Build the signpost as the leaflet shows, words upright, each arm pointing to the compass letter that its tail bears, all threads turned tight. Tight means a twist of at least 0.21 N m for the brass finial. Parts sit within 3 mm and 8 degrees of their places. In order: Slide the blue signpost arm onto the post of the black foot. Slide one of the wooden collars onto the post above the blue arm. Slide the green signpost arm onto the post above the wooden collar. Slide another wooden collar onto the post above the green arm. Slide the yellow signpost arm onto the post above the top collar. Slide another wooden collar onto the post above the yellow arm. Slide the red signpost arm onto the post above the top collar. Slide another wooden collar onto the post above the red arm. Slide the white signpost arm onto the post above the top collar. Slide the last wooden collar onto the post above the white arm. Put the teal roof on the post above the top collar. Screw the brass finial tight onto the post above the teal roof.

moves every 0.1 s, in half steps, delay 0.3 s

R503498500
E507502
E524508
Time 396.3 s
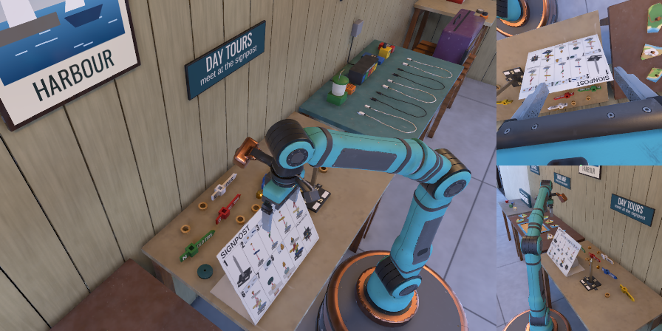C545 R524692393500600500440500420110

E550517
E579528
E607537
E632545
E651552
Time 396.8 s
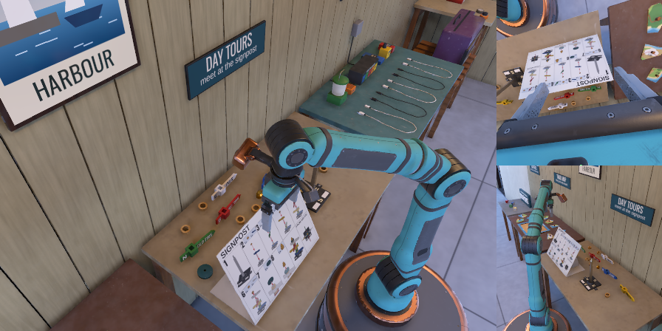C545 R524692393500600500440500420110

E663556
E669559
E668558
E660555
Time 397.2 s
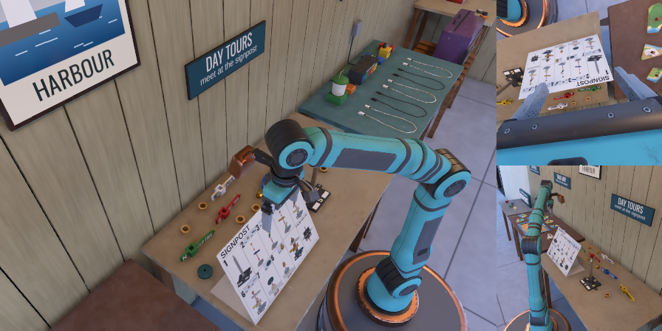C545 R524692393500600500440500420110

E645550
E624543
E599534
E569524
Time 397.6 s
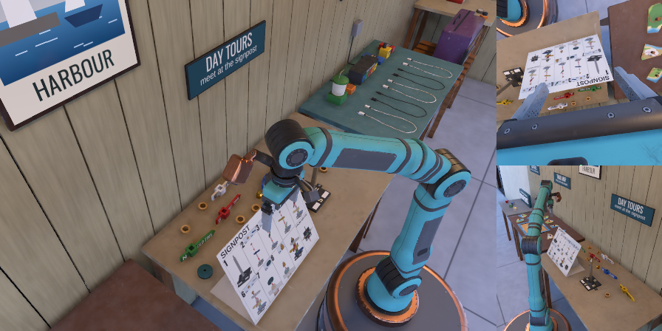C545 R524692393500600500441500420110

hold
hold
hold
hold
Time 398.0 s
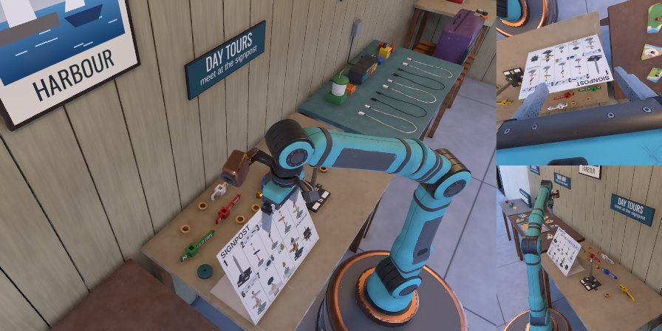C545 R524692393500600500440500420110

hold
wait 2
R502508523502492503460
R503522550503484508460
R502538584506476513462
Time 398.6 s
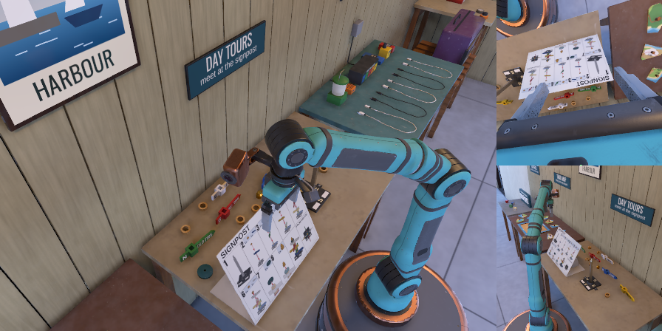C545 R524692393500600500440500420110

R500550606508468516500
R499558619508464518500
R498562625509460519500
R499564628509460519500
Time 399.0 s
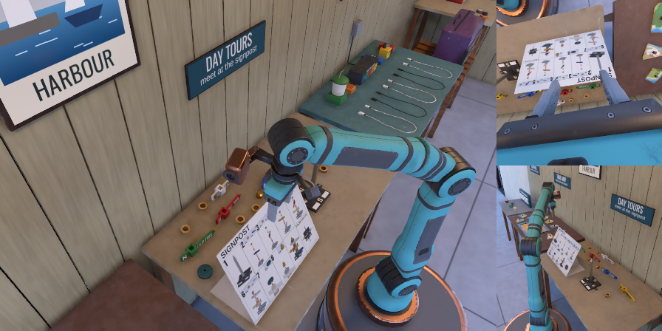C545 R524696401496600502448500415060

R497564628507460520500
R498564626506460520500
R498562625503460521500
R499562625503462521500
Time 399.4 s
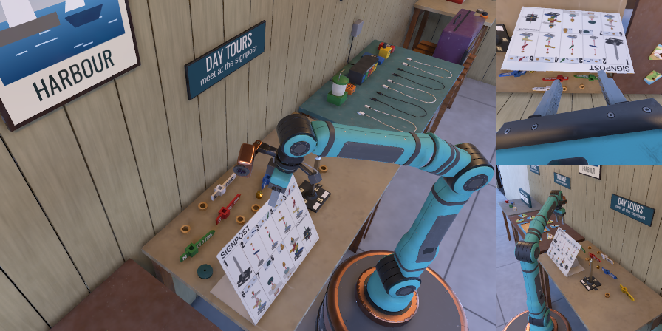C545 R523707424485599504470499405060

R498562625501462523500
R498564622500460522500
R498564621500460521500
R502568620499460520500
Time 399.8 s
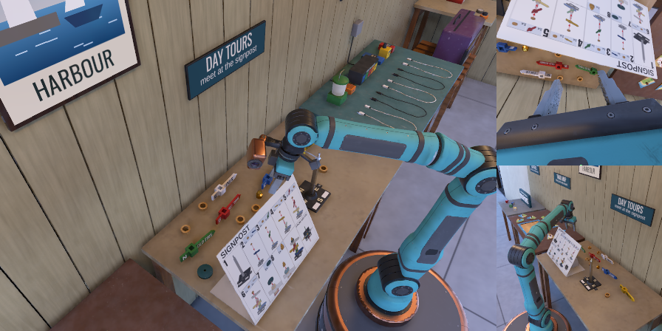C545 R522720447472596500495499400060

R505568617497462520500
R508572613496462519500
R510574610494460519500
R512578610494460518500
